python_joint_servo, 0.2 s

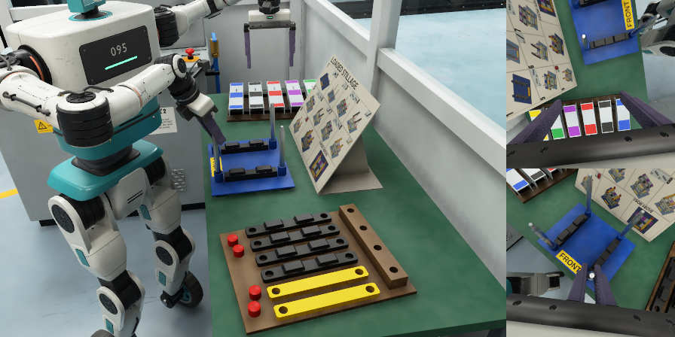R joints 89 7 -93 116 -108 66 38, 314 142 975, 12 43 -89, 96 -27 0, 15. L joints 93 106 -71 117 100 -110 -41, 260 500 1072, 0 0 -100, -81 -59 0, 128. Torso joints 400. Base. Camera 996 -640 1539, -49 68 -55, 82 57 -4
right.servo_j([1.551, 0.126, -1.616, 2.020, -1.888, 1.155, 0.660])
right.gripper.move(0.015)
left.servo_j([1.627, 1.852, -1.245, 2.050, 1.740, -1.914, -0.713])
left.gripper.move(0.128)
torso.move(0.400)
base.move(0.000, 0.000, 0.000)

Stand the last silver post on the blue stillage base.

right.servo_j([1.542, 0.126, -1.626, 2.019, -1.901, 1.149, 0.661])
right.gripper.move(0.000)
